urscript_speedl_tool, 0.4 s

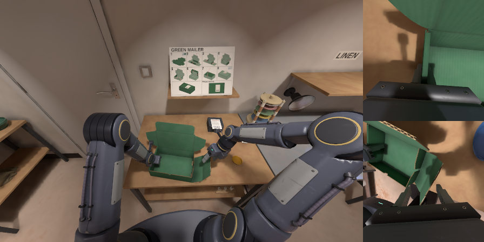R 157 615 353, -37 93 -4, 87 36 33, 66. L -175 746 420, 7 91 41, 99 0 -16, 9. Base. Camera 767, 0 68 74, 100 0 0

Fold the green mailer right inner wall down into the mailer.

speedl(in_tool([-0.060, 0.141, 0.041, 0.28, 0.28, 1.02]), a=5) # right
rq_move(101) # right
speedl(in_tool([0.000, 0.001, -0.001, 0.00, 0.00, 0.00]), a=5) # left
rq_move(239) # left
set_base([0.000, 0.000, 0.000])
